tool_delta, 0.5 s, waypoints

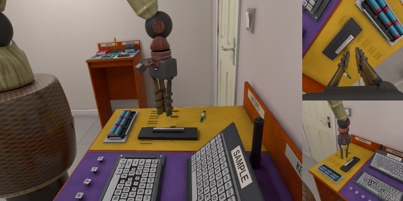R 17 327 689, 0 100 0, -59 0 80, 20. Camera 394, -4 39 92, 99 11 0

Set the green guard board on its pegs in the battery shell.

R361458511501499433500
